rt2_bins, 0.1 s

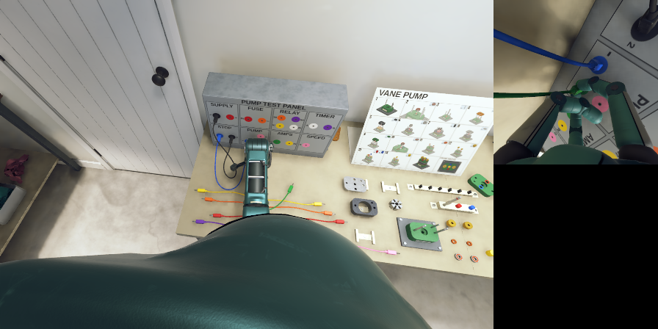R 599 137 911, 78 14 -61, 60 11 79, 21, tips 0 30 107, 11 6 148, -12 7 149. Base. Head 18 61. Camera 92 21 1688, 47 15 -87, 32 -95 0

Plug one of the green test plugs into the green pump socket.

0 128 128 128 128 128 128 201 128 127 126 131 130 128 125 130 128 128 128 128 128 128
